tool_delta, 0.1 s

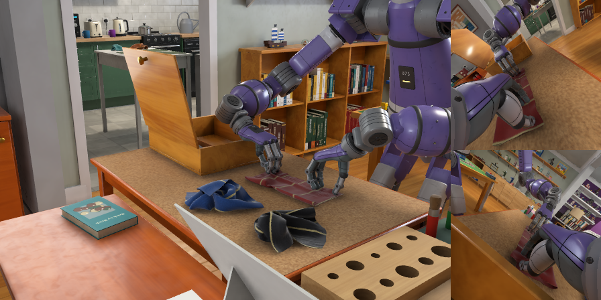R 130 441 1227, 21 95 -22, 66 -30 -68, 13, tips 15 35 123, 21 63 125, 4 64 125, -13 58 122. L 262 440 1084, -7 99 8, 69 11 -72, 32, tips 15 -23 125, 21 -70 125, 4 -70 125, -13 -70 122. Base. Camera 1239, 0 30 95, 100 1 0

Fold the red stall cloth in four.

R499503490500500500522t500485501i500511500m500510500r500513500 L500500491500500500505t501504501i500500500m500500500r500500500
